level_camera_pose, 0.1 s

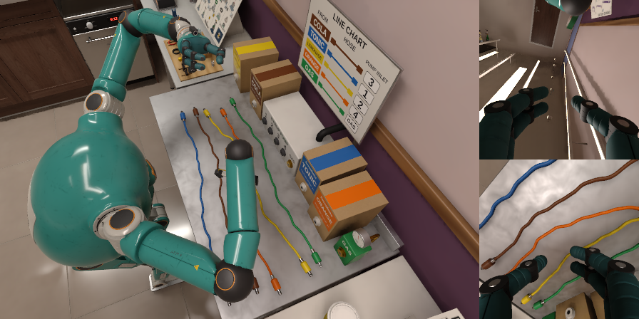R 18 860 420, 7 100 -6, 25 4 97, 30, tips 0 -25 146, 12 22 147, -12 22 147. L -73 479 607, 44 -22 -87, 89 22 39, 29, tips 0 25 146, 12 -22 147, -12 -22 147. Base. Camera 995, 0 83 55, 100 0 0
R504715355507600494525504597030t500500500i500500500m500500500 L482620402544478413589522539029t500500500i500500500m500500500 B500500500

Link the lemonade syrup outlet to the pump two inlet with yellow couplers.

R508715350509599494532503595031t500501500i500501500m500501500 L493621408559475423577545545030t500499500i500499500m500499500
